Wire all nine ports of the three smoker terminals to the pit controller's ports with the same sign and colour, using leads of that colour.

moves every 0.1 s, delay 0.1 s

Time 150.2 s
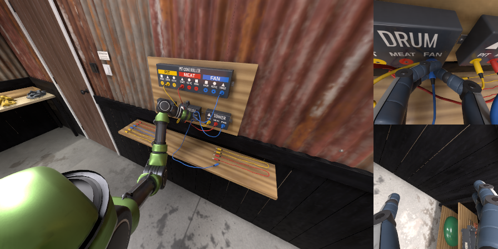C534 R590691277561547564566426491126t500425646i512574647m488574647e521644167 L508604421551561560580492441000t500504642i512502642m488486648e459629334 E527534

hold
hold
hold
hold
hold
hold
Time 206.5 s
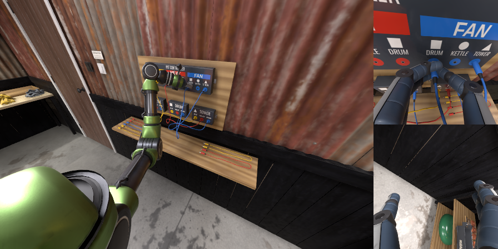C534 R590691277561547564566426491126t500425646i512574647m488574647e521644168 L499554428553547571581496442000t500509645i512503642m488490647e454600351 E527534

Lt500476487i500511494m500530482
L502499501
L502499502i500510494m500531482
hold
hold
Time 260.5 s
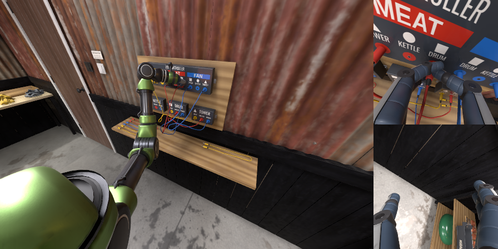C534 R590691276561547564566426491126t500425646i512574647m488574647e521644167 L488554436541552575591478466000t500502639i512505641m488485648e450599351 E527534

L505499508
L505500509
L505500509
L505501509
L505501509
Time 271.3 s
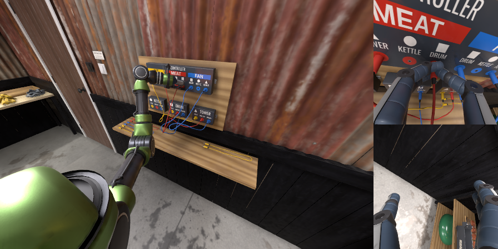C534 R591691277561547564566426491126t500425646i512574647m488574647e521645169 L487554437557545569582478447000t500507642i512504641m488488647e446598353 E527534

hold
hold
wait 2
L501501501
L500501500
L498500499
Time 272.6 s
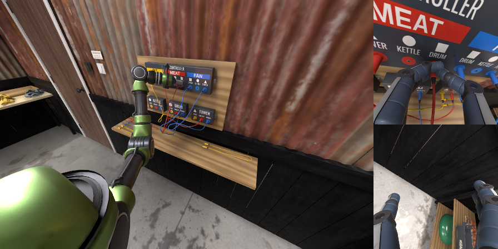C534 R590691276561547564567426491126t500425646i512574647m488574647e520644167 L486554436557544569582478447000t500507642i512504641m488488647e444599351 E527534

Lt500501500i500499500m500499500
L496498495t500502500i500498500m500498500
L491495487t500502500i500497500m500497500
L486492478500499500500t500500499
L482489466500498500500t500500499i500492502
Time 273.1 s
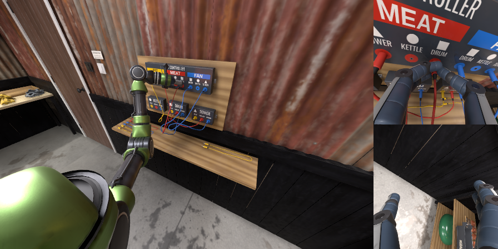C534 R590691276561547564566426491126t500425646i512574647m488574647e521644167 L483553432556544570582478447000t500510642i512501641m488485648e443600350 E527534

L484490457499496500500t500503501i500488503m500500499
L499502450498490501500t500505503i500487504m500500499
L518515446498484502500t500505503i500490503
L533526445497480503500t500504502i500493502
L539529444497478503500
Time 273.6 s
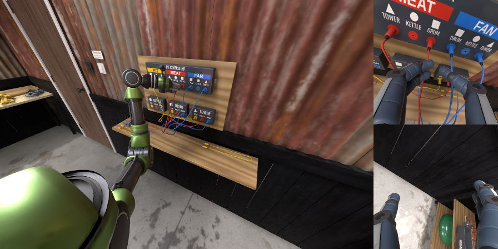C534 R591691276561547564566426491126t500425646i512574647m488574647e521644167 L485555413543547577590479462012t500515645i512487646m488484647e447613345 E527534

L539530444497477503500i500498501
L538529444497477502500
L537529445497477502500
L537529446497477502500
L537530446497476502500
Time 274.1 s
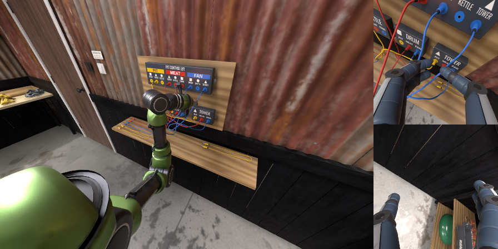C534 R590691276561547564566426491126t500425646i512574647m488574647e521644167 L499567392517551584598481492015t500516645i512485646m488484647e466626335 E527534

L537531446497476502500
L537531445497476503500
L536531446497476503500
L536531447496476503500
L535533449496476503500
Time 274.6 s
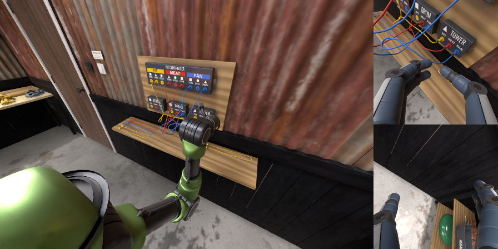C534 R590691277561547564567426491126t500425646i512574647m488574647e520644168 L515583368482556581594485530015t500516645i512485646m488484647e496639305 E527534

L533540456494478503500
L530548465491480504500
L524557481487485504500
L518563495484489503500
L511566508482494502500
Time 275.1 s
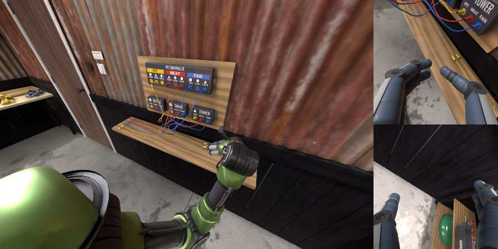C534 R590691277561547564567426491126t500425646i512574647m488574647e520645168 L527601354460563567584495554015t500516645i512485646m488484647e500643290 E527534

L507567515481496502500
L505566519480498502500
L505566521480498502500
L506563526482497503500
L508558533486495505500
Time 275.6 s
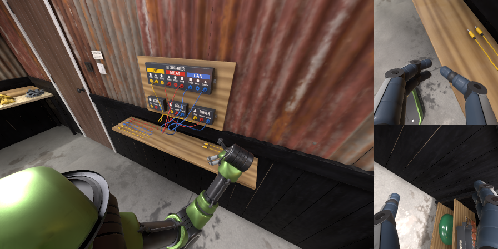C534 R590691277561547564567426491126t500425646i512574647m488574647e520644168 L531633362453578542580517558015t500516645i512485646m488484647e493647292 E527534

L510546545493493508500
L513533555500492511500
L514519563506491514500
L515509566510491516500
L515503564512491516500
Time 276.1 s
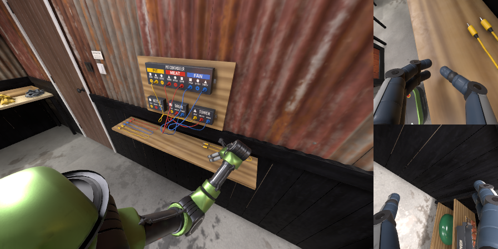C534 R590691277561547564567426491126t500425646i512574647m488574647e520644168 L535648382437571533569530566015t500516645i512485646m488484647e497641300 E527534

L514501560512492515500
L511500550510493512500
L508499538508495510500
L505498522
hold
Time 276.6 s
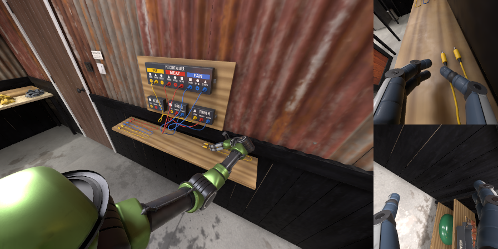C534 R590691276561547564567426491126t500425646i512574647m488574647e520644167 L540649405420551532553533578015t500516645i512485646m488484647e510619315 E527534

hold
hold
hold
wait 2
L498499500
hold
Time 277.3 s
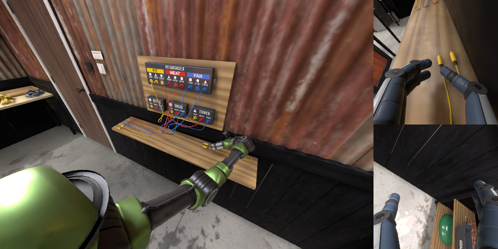C534 R590691276561547564567426491126t500425646i512574647m488574647e520644167 L540648405421551533553532578015t500516645i512485646m488484647e511618316 E527534

hold
hold
L493503504500501500500
L486507509500503500500t500496499i500504499m500504499
L479511514500504500500t500500501i500501500m500501500
L476513517500505500500t500494497i500505498m500505498
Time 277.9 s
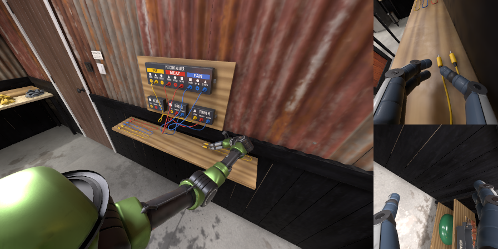C534 R590691276561547564567426491126t500425646i512574647m488574647e520644167 L537650408421551535555532577012t500515645i512486646m488486646e508621316 E527534

L480514514500504500500t500501500i500499500m500500501
L486514509500503500500i500499501m500500501
L493511504
L496507500t500501501
L496502492
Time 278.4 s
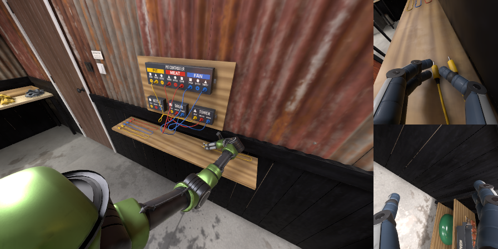C534 R590691276561547564567426491126t500425646i512574647m488574647e520644167 L531655412423551538558533574012t500515645i512486647m488486647e504625316 E527534

L495500483
L492500471501499500500
L490500462501499501500
L489500454
L490500449500498501500
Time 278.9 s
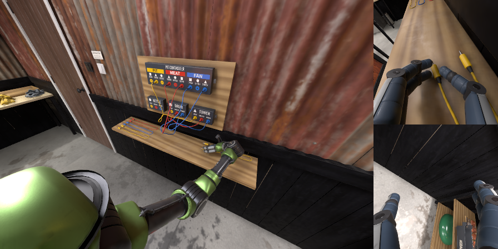C534 R590691276561547564567426491126t500425646i512574647m488574647e520644167 L529656403423550539558532575012t500515645i512486647m488486647e499635307 E527534

L494500447501498501500
L498500448
L501501450501498501500
L502501453501498501500
L501501462503498500500
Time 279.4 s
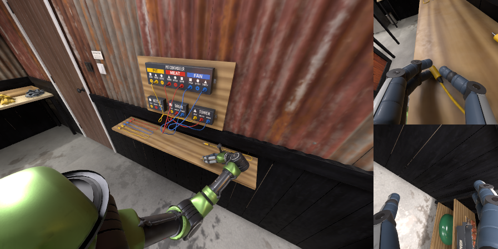C534 R590691277561547564567426491126t500425646i512574647m488574647e520644168 L527656383422549538557531576012t500515645i512486647m488486647e495644297 E527534

L500501472505499499500
L499501484508499497500t500501500m500499499
L498502491509500496500
L498502495510500496500
L498501496510500496500
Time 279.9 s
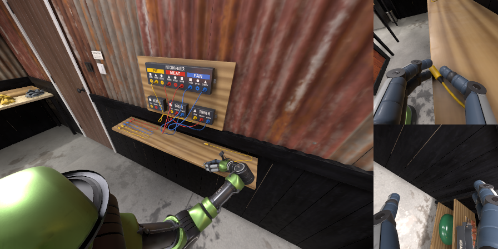C534 R590691277561547564567426491126t500425646i512574647m488574647e520644168 L527656372423548542557522579013t500516645i512486647m488486646e491649288 E527534

L498502497509500497500t500499500m500500501
L498501498507500497500
L499501498505500498500
L499500499m500501500
L499500499501500500500t500499500
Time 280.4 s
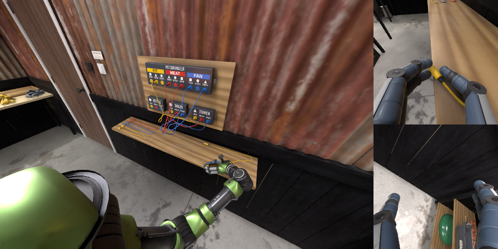C534 R590691277561547564567426491126t500425646i512574647m488574647e520644168 L527657371425546547557510581013t500516646i512486647m488485647e488651286 E527534

hold
hold
L501500499498498501500t500501500i500499500m500499500
L503500498498496501500
L504500498498496501500
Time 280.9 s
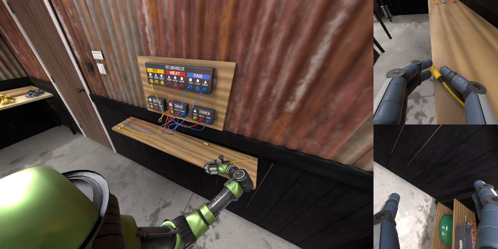C534 R590691277561547564567426491126t500425646i512574647m488574647e520644168 L527657371424546546557511582013t500516646i512486647m488485647e488651286 E527534

hold
hold
Lt500501500
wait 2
L501500498t500502500
L502500497
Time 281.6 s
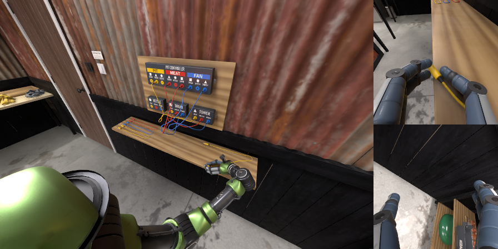C534 R590691277561547564567426491126t500425646i512574647m488574647e520644168 L528657371422545544554512583014t500516645i512485647m488485647e491649287 E527534

L503500498
hold
hold
L499500499
Lt500501501
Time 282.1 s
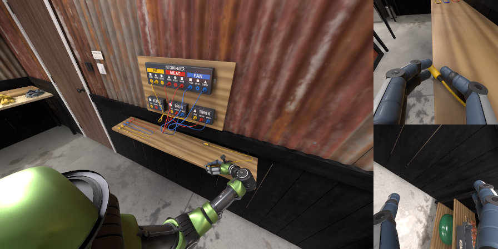C534 R590691277561547564567426491126t500425646i512574647m488574647e520644168 L529657370422546544554512583015t500517645i512485647m488485647e491649287 E527534

L499500499
L500500499499501500500
L501500499
hold
hold
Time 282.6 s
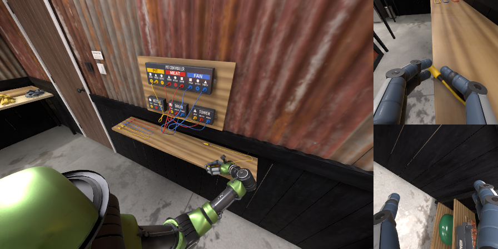C534 R590691277561547564567426491126t500425646i512574647m488574647e520644168 L529657370423546544555513583015t500517646i512485647m488485647e491649287 E527534

hold
L500500499
L500500499500499500500
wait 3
Lt500495500i500506500m500506500
hold
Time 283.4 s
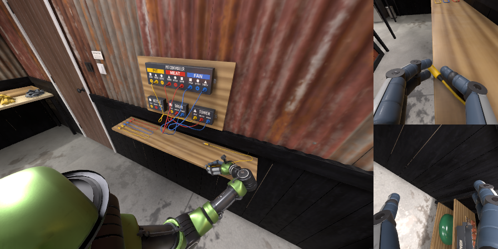C534 R590691277561547564567426491126t500425646i512574647m488574647e520644168 L530657370422546543554513583015t500517646i512485647m488485647e492649287 E527534

Lt500494500i500506500m500506500
Lt500500499i500506499m500501499
L499499499t500498499i500501499m500503498
Lt500487494i500508496m500512495
Lt500476488i500516492m500520491
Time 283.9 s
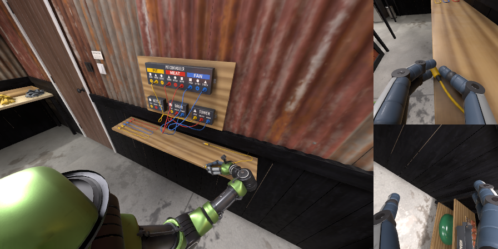C534 R590691277561547564567426491126t500425646i512574647m488574647e520644168 L530657370422546543554513583006t500514646i512493646m488488647e492649287 E527534

Lt500474486i500518491m500523489
Lt500484492i500509496m500521490
Lt500493497i500501499m500518492
Lt500494498i500501500
hold
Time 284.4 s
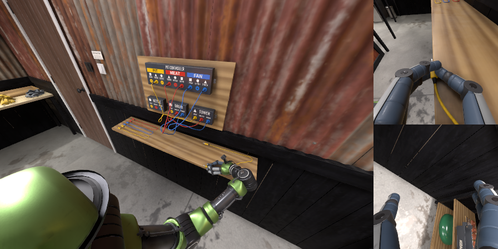C534 R590691277561547564567426491126t500425646i512574647m488574647e520644168 L530657370422546543554513583000t500507643i512501643m488487648e492649287 E527534

Lt500492497
hold
hold
hold
hold
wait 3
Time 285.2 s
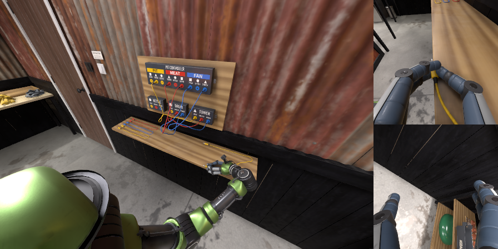C534 R590691277561547564567426491126t500425646i512574647m488574647e520644168 L530657370422546543554513583000t500509644i512500643m488488647e492649287 E527534

hold
hold
hold
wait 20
Lt500492497m500518492
hold
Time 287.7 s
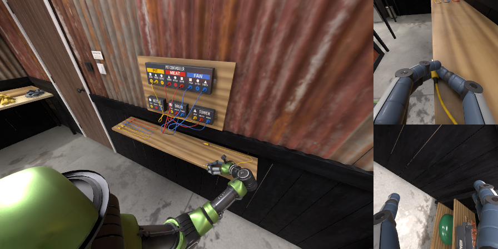C534 R590691277561547564567426491126t500425646i512574647m488574647e520644168 L530657370422546543554513583000t500509644i512500643m488488647e492649287 E527534

hold
hold
hold
hold
hold
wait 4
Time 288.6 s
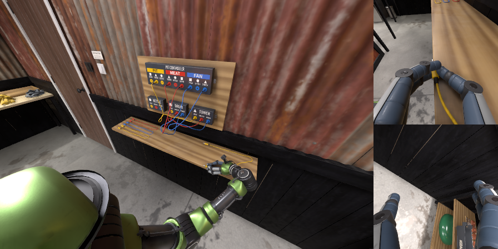C534 R590691277561547564567426491126t500425646i512574647m488574647e520644168 L530657370422546543554513583000t500510645i512501643m488489647e492649287 E527534

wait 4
L498487499
L495476498500502500500
L483470499499508499500
L470474499498514499500
L458483500498519499500
